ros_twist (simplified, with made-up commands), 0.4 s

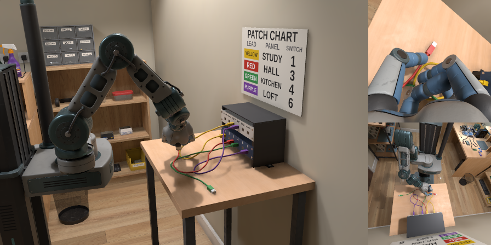R 436 59 902, 14 70 -70, 98 -19 0, 16, tips 0 -18 157, -15 0 129, 0 18 157, 23 0 97. Base. Camera 233 -1149 1372, 18 94 -30, 98 -20 -4

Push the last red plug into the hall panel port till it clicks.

twist: {linear: {x: 0.005, y: 0.040, z: -0.031}, angular: {x: 0.01, y: -0.05, z: 0.00}}
gripper: {position: 0.016}
thumb: {thumb_x: 0.000, thumb_y: 0.000, thumb_z: 0.000}
index: {index_x: 0.000, index_y: 0.000, index_z: 0.000}
middle: {middle_x: 0.000, middle_y: 0.000, middle_z: 0.000}
ring: {ring_x: 0.000, ring_y: 0.000, ring_z: 0.000}
cmd_vel: {linear: {x: 0.000, y: 0.000}, angular: {z: 0.000}}
